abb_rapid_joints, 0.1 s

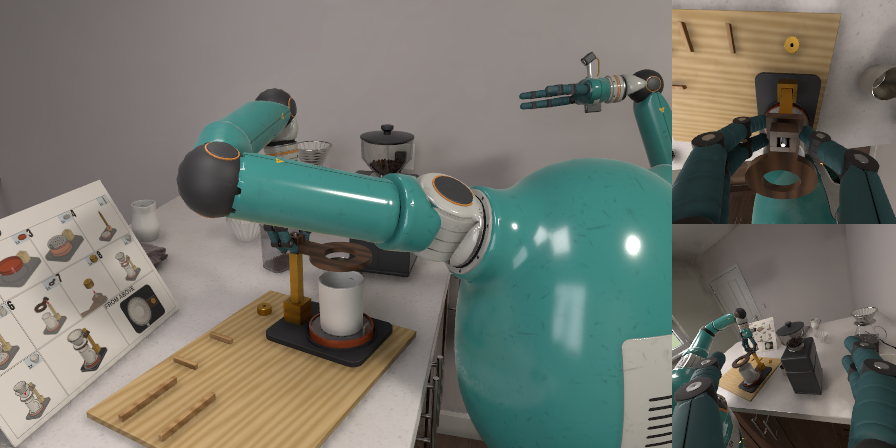R joints 47 52 23 114 -62 75 -89, 400 -195 392, 26 96 -7, 92 -27 -30, 126, tips 0 -75 146, 12 74 147, -12 74 147. L joints 123 115 -98 124 -60 101 -16, 264 390 184, -16 -9 -98, 64 -77 -4, 31, tips 0 24 145, 12 -24 146, -12 -24 146. Torso joints 477. Base. Camera -678 617 579, 89 -29 -35, -31 -95 -1
T_ROB_R: MoveAbsJ [47.0,51.7,22.7,114.1,-62.4,75.4,-88.8], vmax, fine, tool0;
T_ROB_R: g_MoveTo 126.1;
T_ROB_R: Set_thumb [0.0,-74.9,145.6];
T_ROB_R: Set_index [11.5,73.6,146.7];
T_ROB_R: Set_middle [-11.5,73.6,146.7];
T_ROB_L: MoveAbsJ [122.6,114.8,-97.9,123.9,-59.9,100.5,-15.8], vmax, fine, tool0;
T_ROB_L: g_MoveTo 30.9;
T_ROB_L: Set_thumb [0.0,24.3,144.9];
T_ROB_L: Set_index [11.5,-23.7,146.2];
T_ROB_L: Set_middle [-11.5,-23.7,146.4];
Set_torso [477.1];
Set_base [0.0,0.0,0.0];

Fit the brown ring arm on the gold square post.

T_ROB_L: MoveAbsJ [122.0,114.9,-98.2,124.3,-60.4,99.7,-15.9], vmax, fine, tool0;
T_ROB_L: g_MoveTo 16.1;
T_ROB_L: Set_thumb [0.0,0.2,135.7];
T_ROB_L: Set_index [11.5,-3.9,140.1];
T_ROB_L: Set_middle [-11.5,-3.8,139.8];
Set_base [0.1,-0.1,0.0];
